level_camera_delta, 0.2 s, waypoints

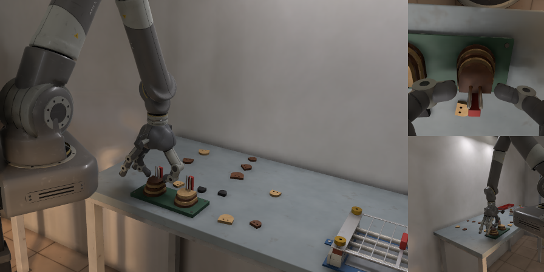R -115 585 1198, 0 100 0, -86 0 51, 46, tips 0 -36 158, 30 106 171, 0 33 161, -30 106 171. Base. Camera 638, 2 35 94, 100 -5 0

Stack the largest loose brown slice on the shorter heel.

R500496500499501500502t500500500i500516488m500501500r500515490 B500500501
